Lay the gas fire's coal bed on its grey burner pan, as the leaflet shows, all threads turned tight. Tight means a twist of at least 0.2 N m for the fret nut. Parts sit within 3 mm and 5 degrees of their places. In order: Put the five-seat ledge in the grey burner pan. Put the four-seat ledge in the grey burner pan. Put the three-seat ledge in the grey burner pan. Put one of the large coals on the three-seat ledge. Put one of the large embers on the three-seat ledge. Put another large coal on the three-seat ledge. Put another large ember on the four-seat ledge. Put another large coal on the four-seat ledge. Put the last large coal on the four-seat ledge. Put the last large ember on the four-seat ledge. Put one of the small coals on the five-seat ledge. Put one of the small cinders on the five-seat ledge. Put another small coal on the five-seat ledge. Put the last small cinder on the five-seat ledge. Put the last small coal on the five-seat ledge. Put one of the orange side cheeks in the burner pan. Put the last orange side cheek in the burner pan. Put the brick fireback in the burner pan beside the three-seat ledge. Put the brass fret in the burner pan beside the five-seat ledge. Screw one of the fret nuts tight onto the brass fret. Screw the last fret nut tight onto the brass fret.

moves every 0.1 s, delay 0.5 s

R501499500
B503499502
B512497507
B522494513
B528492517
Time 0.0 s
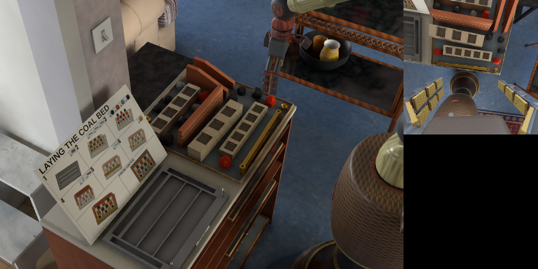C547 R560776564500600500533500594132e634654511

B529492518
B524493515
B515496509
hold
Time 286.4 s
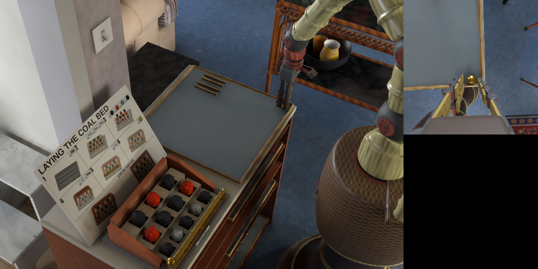C547 R579832598499600499552501585039e612675550

hold
R501499499500500500461
hold
hold
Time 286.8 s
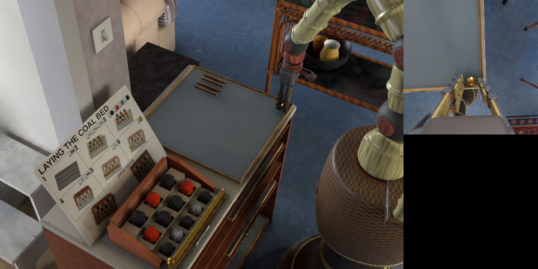C547 R579834598499600500552500585039e612676551

hold
hold
hold
hold
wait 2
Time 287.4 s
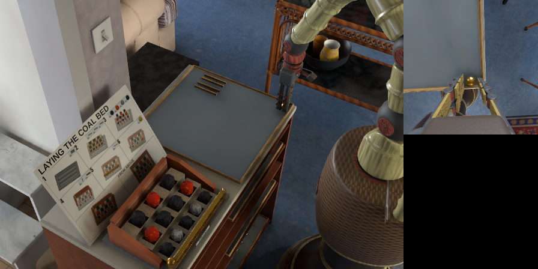C547 R580834598499600500552500585034e612676551

hold
hold
hold
R501498498
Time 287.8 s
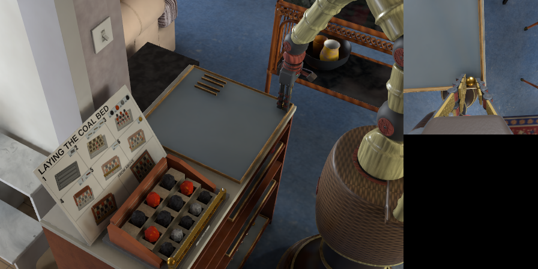C547 R580834598499600500552500585024e612676551

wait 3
R497486493500499500500
R493475486500497500500
R487473477500491500500
R484480469500485500500
R482487467500481500500
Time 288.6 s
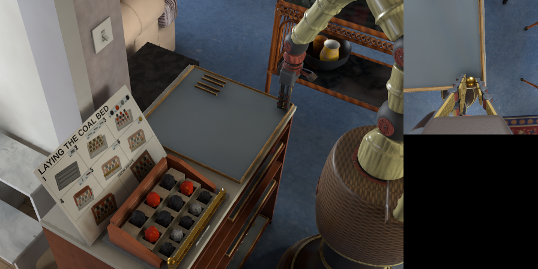C547 R580834597499600500552500585024e612676551

R481490466499481500500
R481493466499481500500
R481494465499481500500
R481494465499480501500
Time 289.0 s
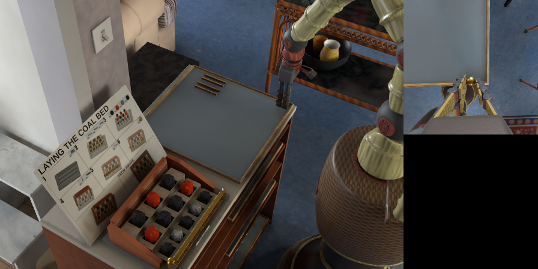C547 R577827592499600500547500588024e613671544

R481494465499481501500
R481495465500481501500
R481495465500481500500
R481495465499481500500
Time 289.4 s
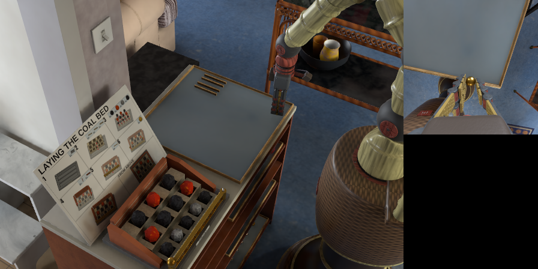C547 R569823579500600501523499597024e612668536

R481495466499481500500
R481495466499481501500
R480494466499481501500
R481494466499481501500
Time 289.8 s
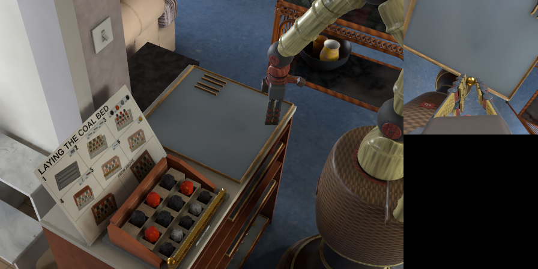C547 R561821565500600501496499600024e610666528

R481495466499481500500
R481496466499480500500
R481496466499480500500
R481495466499481501500
